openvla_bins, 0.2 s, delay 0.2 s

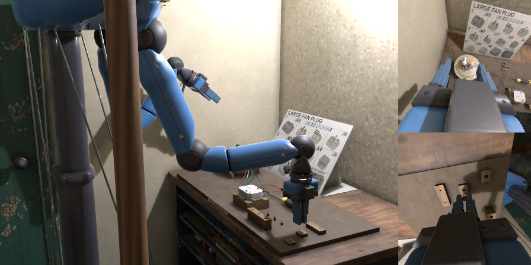R 305 262 1360, 2 97 23, -90 12 -41, 11. L 59 -147 1906, 71 54 45, 42 20 -89, 62. Base. Camera 638, -2 -97 -23

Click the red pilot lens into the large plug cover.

104 107 163 128 113 124 0 128 128 128 128 128 128 169 128 128 128
